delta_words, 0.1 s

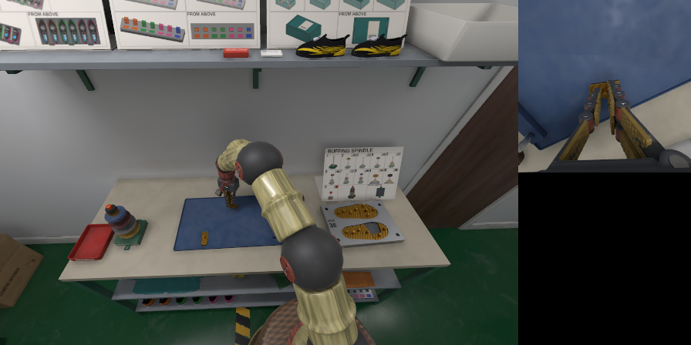R -140 881 641, 0 100 0, -92 0 39, 10. Base. Camera 949, 0 72 70, 100 0 0

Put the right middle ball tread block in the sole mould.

R right 44 up 45 near 8 ccw 1 close 3 B500500500
